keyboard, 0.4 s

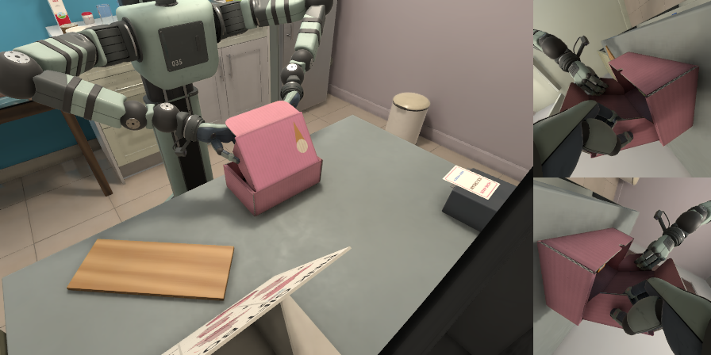R -79 434 578, 55 41 -73, 82 -6 57, 0, tips 15 36 102, 19 46 104, 4 46 105, -11 50 101. L 77 436 692, 52 41 -75, 81 3 58, 0, tips 13 -37 102, 16 -48 105, 4 -49 106, -11 -50 102. Base. Camera 1379, -2 65 76, 100 3 0

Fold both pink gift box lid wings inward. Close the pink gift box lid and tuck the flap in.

R> middle 0 1 1 L> s1 z2 thumb 0 6 1 index 0 -5 1 middle 0 -4 0 ring 0 -4 1
